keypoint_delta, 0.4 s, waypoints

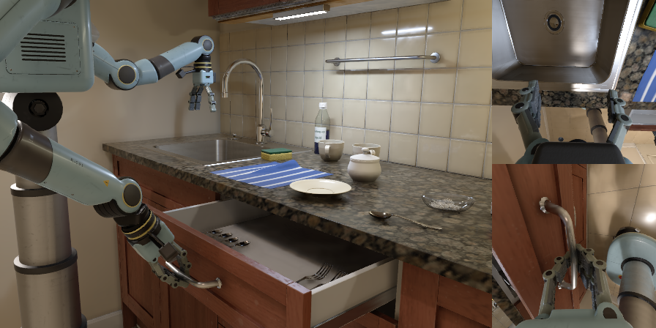R -127 395 804, 43 84 34, -68 55 -49, 1. L -155 113 1558, 0 100 0, 61 0 -79, 104. Camera 418, 0 19 98, 100 0 0

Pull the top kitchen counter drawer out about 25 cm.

R500499499517486515480515488 L499500500
